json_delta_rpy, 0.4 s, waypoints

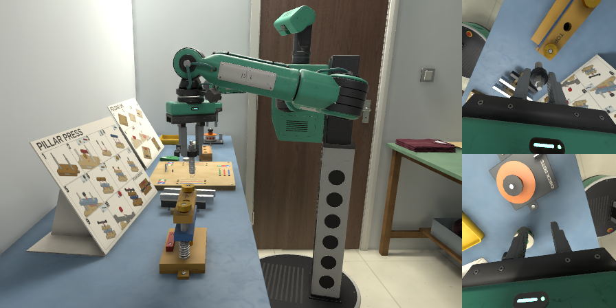R 526 -336 120, -1 0 -100, -100 4 1, 40. L 281 709 228, 0 0 -100, 75 66 0, 29. Base. Camera 5 1505 431, 21 -95 -24, -98 -22 2

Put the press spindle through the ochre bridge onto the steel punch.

{"right": {"position": {"x": 0.2, "y": 0.3, "z": -0.1}}, "left": {"position": {"x": -16.7, "y": 79.1, "z": -13.0}, "rotation": {"roll": 0.6, "pitch": -0.1, "yaw": 12.3}, "grip": 0.01}, "base": {"forward": 0.0, "left": -0.1, "turn_left": 0.0}}
